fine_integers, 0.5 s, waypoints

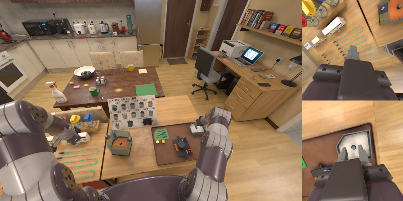R 535 -505 839, 34 -2 -94, -6 -100 0, 36. L 415 378 1052, 26 14 -95, -64 -71 -28, 0. Base. Camera 25 -13 1690, 71 -10 -69, -14 -99 0
53525,-50495,83888,30826,-855,5464,3582,41503,37812,105199,-26963,10536,-2853,0,0,0,0

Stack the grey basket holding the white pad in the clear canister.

53505,-50676,80338,30803,-966,5437,3582,41482,37796,105214,-26977,10538,-2865,0,-1,-10,0
